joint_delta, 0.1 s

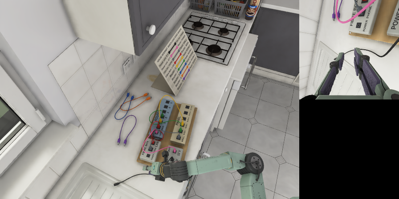R joints 82 98 -65 114 -100 82 113, 747 -200 122, 62 -12 -78, -78 -23 -58, 26. Torso joints 612. Base. Camera 549 157 1197, 25 -56 -79, -94 -33 -6

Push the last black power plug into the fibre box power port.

R353537454331550571703500 B500500500
